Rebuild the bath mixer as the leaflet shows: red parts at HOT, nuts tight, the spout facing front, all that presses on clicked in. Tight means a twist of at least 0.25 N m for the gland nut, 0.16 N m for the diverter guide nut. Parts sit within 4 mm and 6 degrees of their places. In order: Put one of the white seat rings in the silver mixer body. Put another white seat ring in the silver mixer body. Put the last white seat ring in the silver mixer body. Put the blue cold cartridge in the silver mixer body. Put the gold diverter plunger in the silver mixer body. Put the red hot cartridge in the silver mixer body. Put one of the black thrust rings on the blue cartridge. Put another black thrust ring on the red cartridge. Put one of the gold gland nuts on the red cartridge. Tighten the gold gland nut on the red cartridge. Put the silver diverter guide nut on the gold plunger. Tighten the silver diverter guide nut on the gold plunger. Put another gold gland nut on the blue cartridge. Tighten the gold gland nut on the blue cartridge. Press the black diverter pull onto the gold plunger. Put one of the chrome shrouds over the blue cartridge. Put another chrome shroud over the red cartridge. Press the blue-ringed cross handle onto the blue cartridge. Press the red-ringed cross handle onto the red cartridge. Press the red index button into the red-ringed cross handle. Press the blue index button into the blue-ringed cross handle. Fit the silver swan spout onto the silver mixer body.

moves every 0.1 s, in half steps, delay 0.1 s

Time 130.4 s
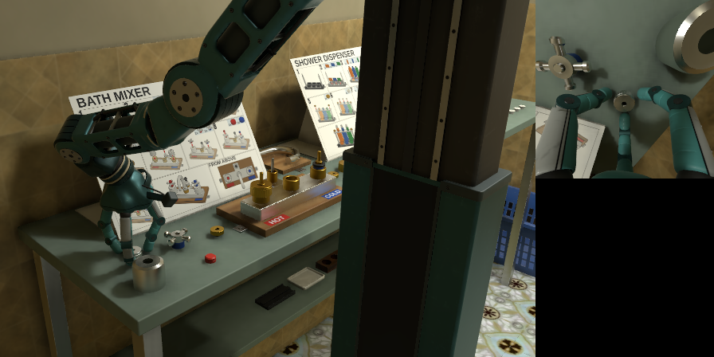C522 R438623470500600500420500439043t500471653i526515653m474515653e479539433

Rt500506500i495497500
Rt500506500i495497500m505497500
Rt500506500i495497500m505497500
Rt500506500i495497500m505497500
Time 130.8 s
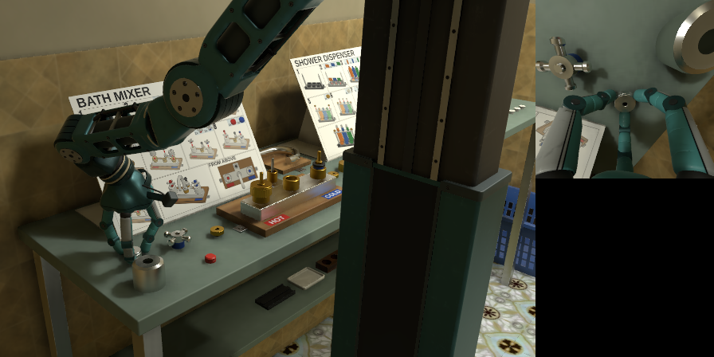C522 R439623470500600500420500439029t500478653i520512653m480512653e479539433

Rt500503499i497499499m502499499
Rt500506497i493496497m506496497
Rt500509495i489494494m511494494
Rt500510495i488493494m512493494
R500492500
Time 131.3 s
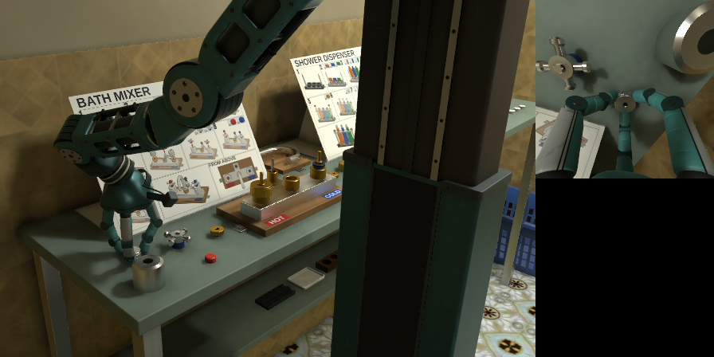C522 R438623470500600500420500439027t500479652i519511652m481511652e479539433

R500476502m511494495
R502462508500490500500
R505458515500476500500
R509460525500462500500
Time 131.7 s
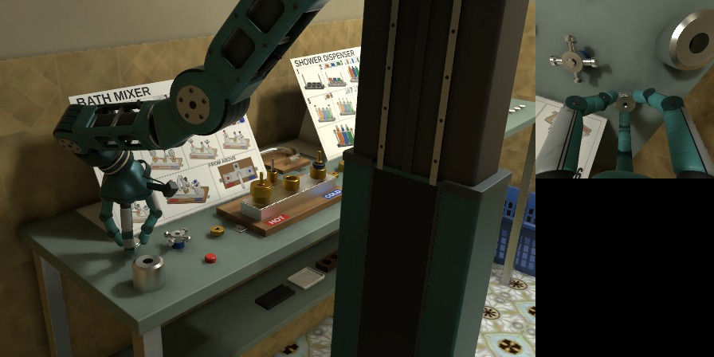C522 R439617472500600500425500433027t500479652i519511652m481511652e483542432

R513468534500450500500
R514478540500444500500
R515484542500442500500
R514488540500442500500
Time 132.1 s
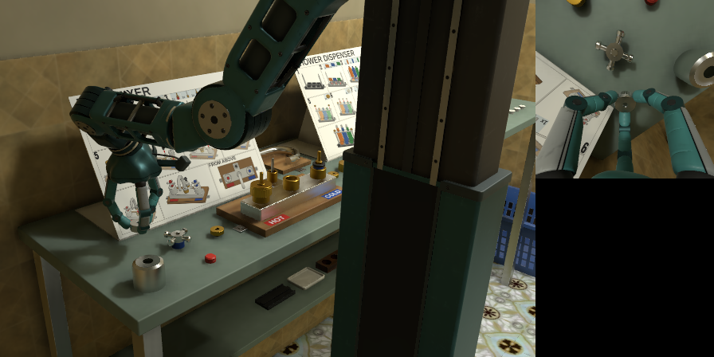C522 R441611480500600500456500410027t500479652i519511652m481511652e490546431

R514492540500442500500
R513494536500444500500
R513496532502450500500
R511498526502462500500
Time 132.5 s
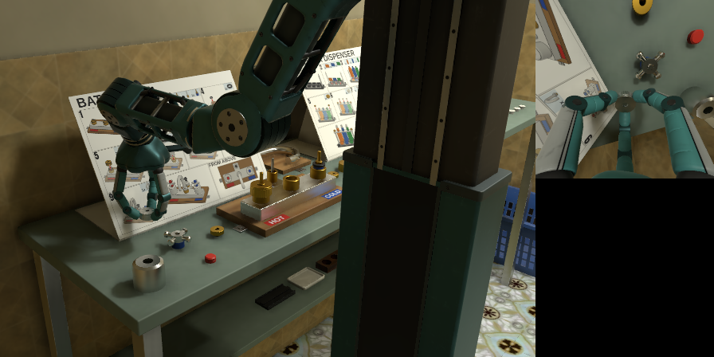C522 R444610487501600500494500400027t500479652i519511652m481511652e497549432

R506498519500474502500
R504500509500484502500
hold
R500500500
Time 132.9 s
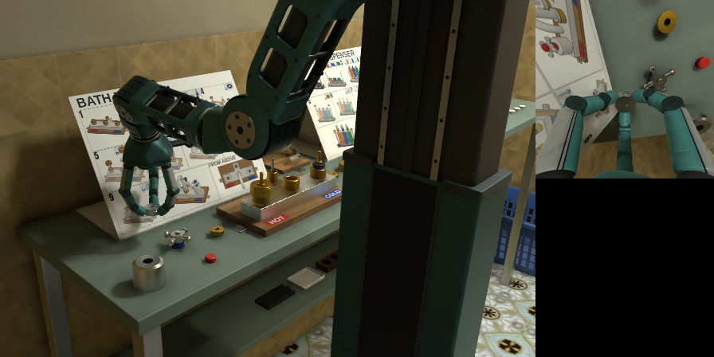C522 R445610490500600500507500400027t500479652i519511652m481511652e499550432

hold
hold
B497500500
B487500500
B472500500
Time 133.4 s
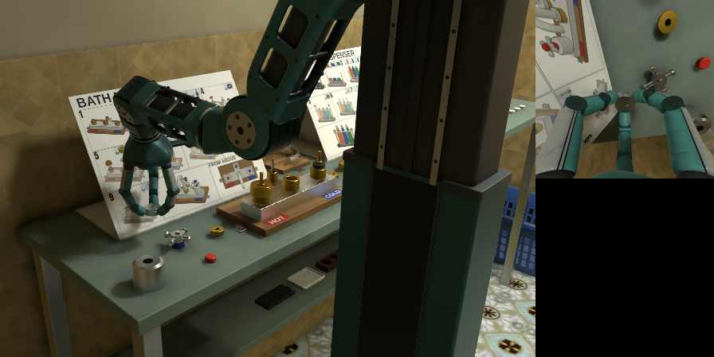C522 R445610491500600500507500400027t500479652i519511652m481511652e500550433

B458500499
B447500499
B440500499
B437500499
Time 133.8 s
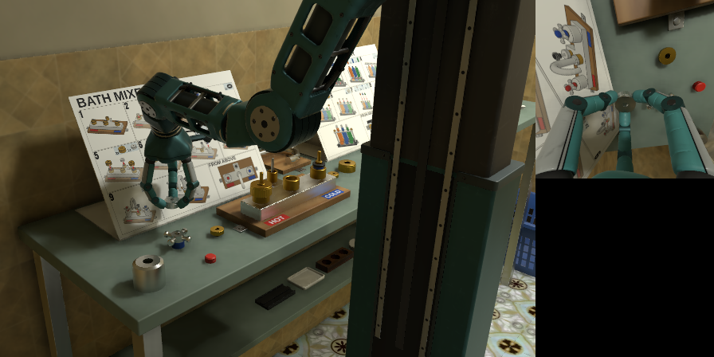C522 R458610504500600500507500400027t500479652i519511652m481511652e514550448

B438500499
B443500499
B451500499
B462500499
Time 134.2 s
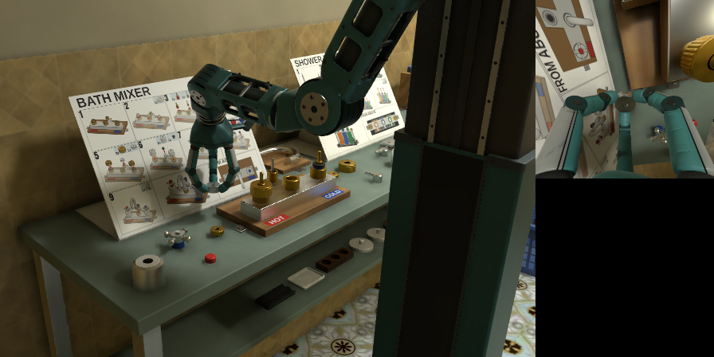C522 R476610522500600500507500400027t500479652i519511652m481511652e531550466

B476500499
hold
hold
R495500493
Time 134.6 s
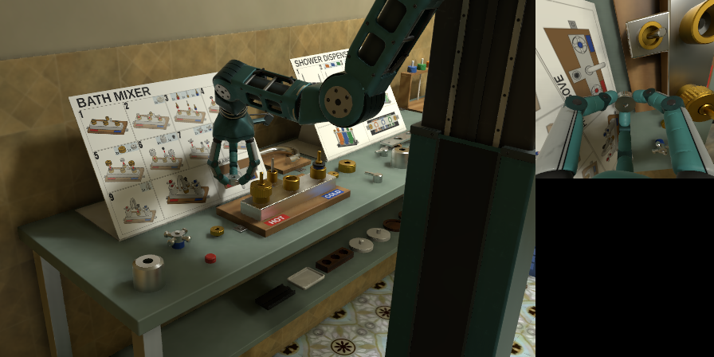C522 R483610529499600500506500400027t500479652i519511652m481511652e536550470

hold
hold
hold
hold
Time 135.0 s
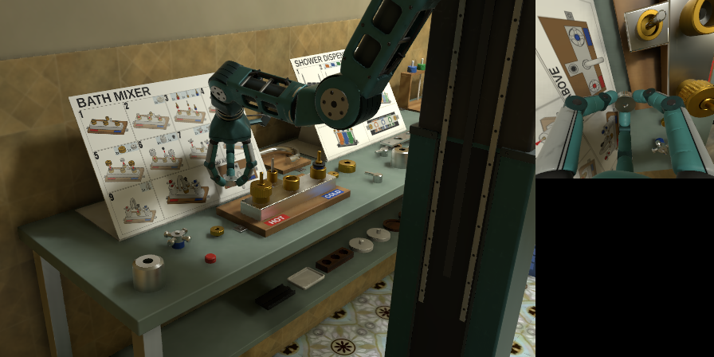C522 R482610528500600500507500400027t500479652i519511652m481511652e535550470

hold
hold
hold
R502498502
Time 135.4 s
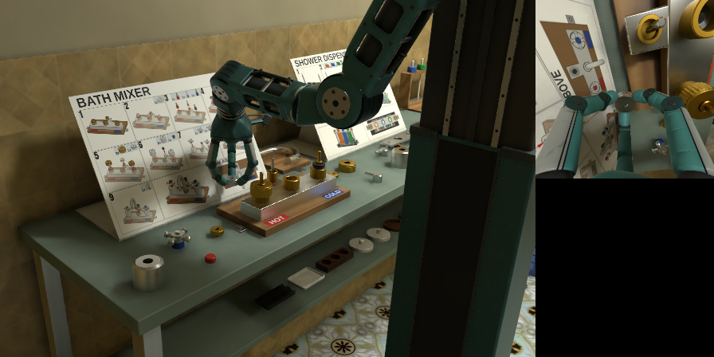C522 R482610528500600500507500400027t500479652i519511652m481511652e535550470

R513490505500502500500
R526478509500506500500
R544460514500512500500
R559446519500516500500
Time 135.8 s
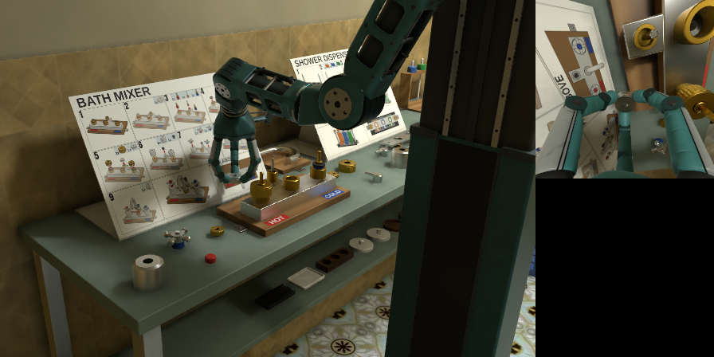C522 R486607530500600500504500400027t500479652i519511652m481511652e538551469

R570440523500518500500
R570444525500518500500
R564462522498516498500
R550482516498512498500
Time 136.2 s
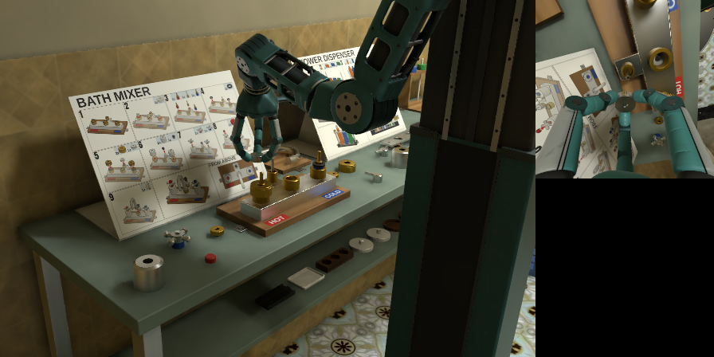C522 R500595534499600500491500400027t500479652i519511652m481511652e543552470

R529498511500506498500
R511506504
hold
R500504500
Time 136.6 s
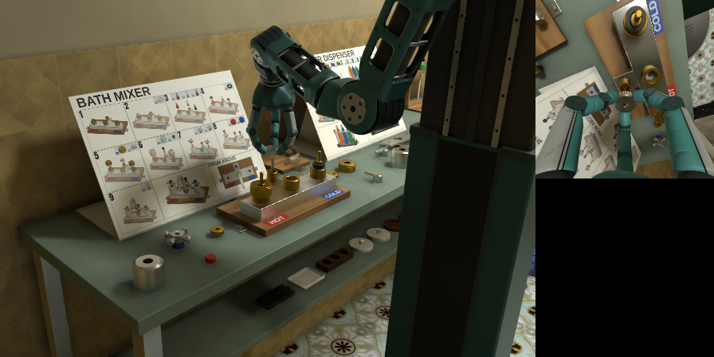C522 R505595536500600500487500401027t500479652i519511652m481511652e545553470

hold
hold
hold
R500510500t500508497i488493494m511494495
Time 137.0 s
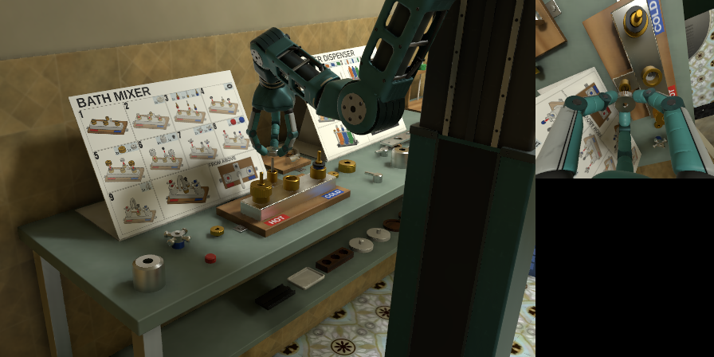C522 R505595536500600500487500401027t500479652i519511652m481511652e545553470

R500522500
R500536500
R500544500
R500540500
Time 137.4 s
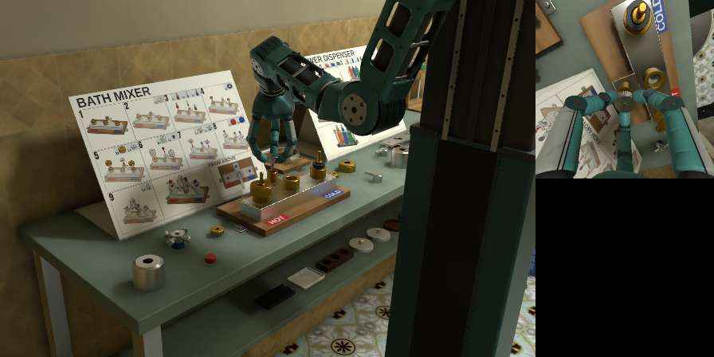C522 R505602536500600500487500401027t500479653i519511652m481511652e545553469

R500530500
R500520500
R500514500500504500500
R500506500500522500500
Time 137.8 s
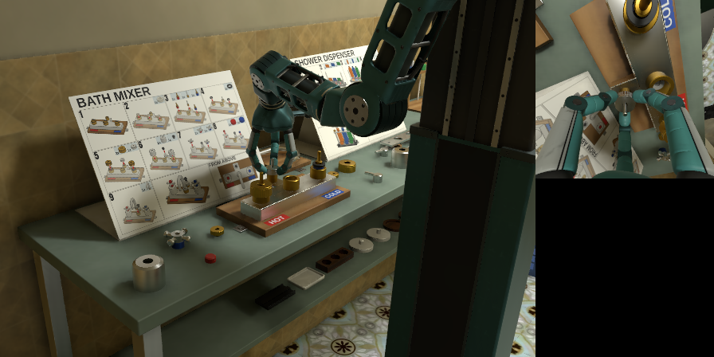C522 R505607536500600500486500401027t500479653i519511652m481511652e545553469

R500502500500546500500
R500502500500570500500
R500504500500586500500
R500502500500584500500
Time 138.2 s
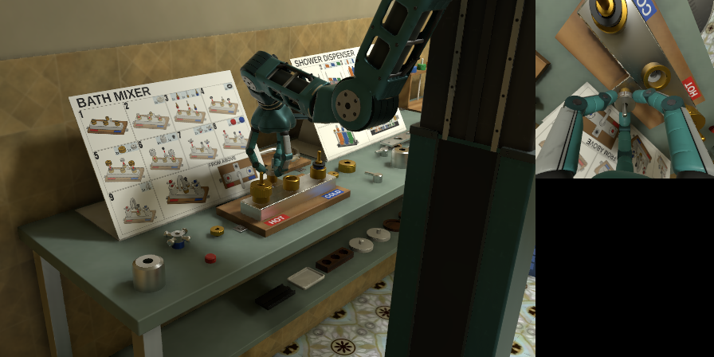C522 R505607536499600500445500417026t500479653i519511652m481511652e540550473

R500502500498570500500
R498502500498542500500
hold
hold
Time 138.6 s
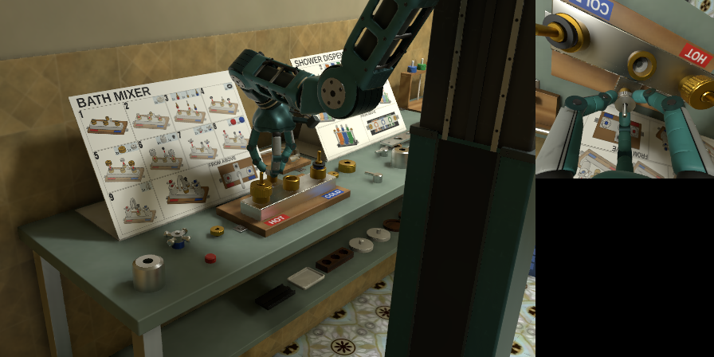C522 R505607536499600500420499440026t500479653i519511652m481511652e536548477

R500502500500500500500
Ri489493495m510495495
Rt500498501i498498500m502499500
Rt500478506i518510506m484510505
Rt500451504i533519505m458524504
Rt500450500i542524502m457525502
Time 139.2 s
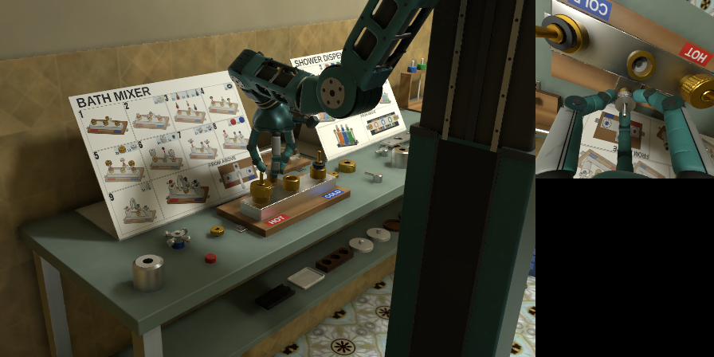C522 R505607536499600500420499440047t500466657i527516656m474515655e536548477

Rt500464496i538522496m464521497
Rt500480495i525515494m479512494
Rt500489497
Rt500493498
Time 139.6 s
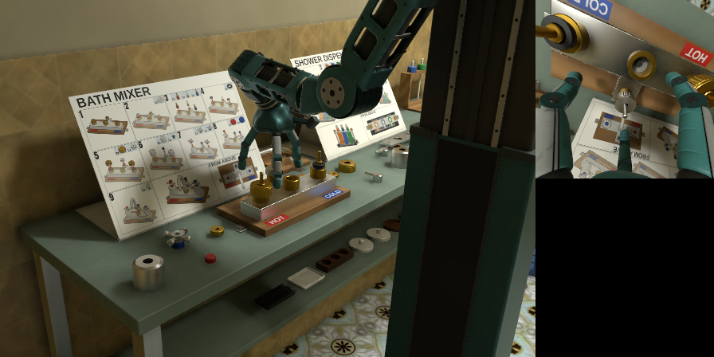C522 R505607536499600500420499440145t500419654i570540654m431540654e536548477

hold
Rm499501500
R497500496500494500500
R496500489500488500500t500502500
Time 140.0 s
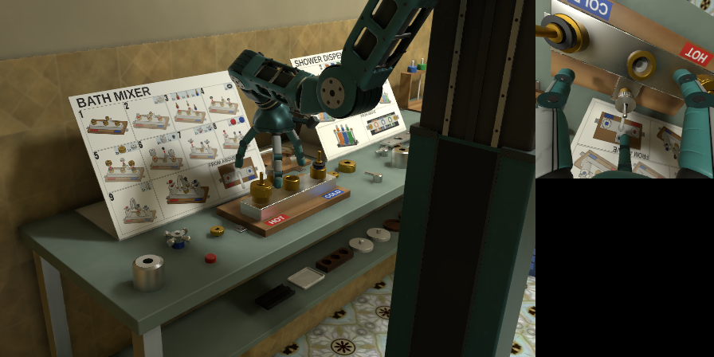C522 R505607536499600500421499439148t500414653i573542652m427542652e536548477

R494500481500478500500
R491500473500468498500
R490500469500462498500
R490502469500462500500
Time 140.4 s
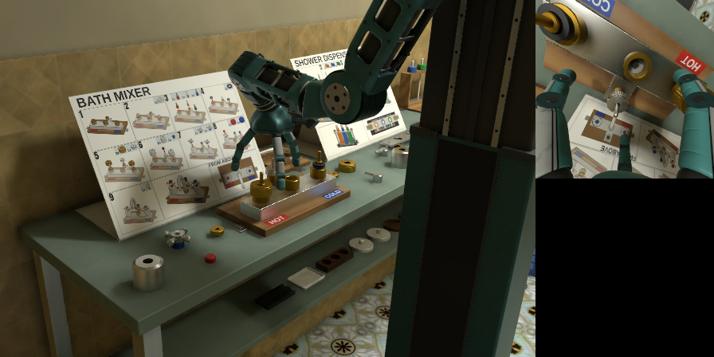C522 R503607532500600500433500426148t500416653i573542652m427542652e539550472

R490502469500462500500
R490502469500462500500
R490500471500466500500
R491500475500470500500
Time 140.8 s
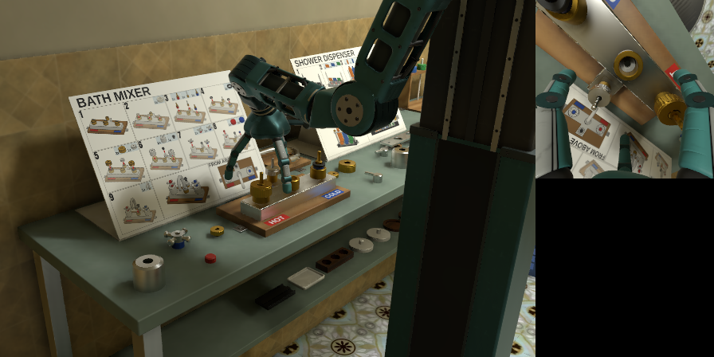C522 R501607526501600500456500410148t500416653i573542652m427542652e543553466

R494500481500478500500
R499502484500486500500
R509502474
R520500457500498502500
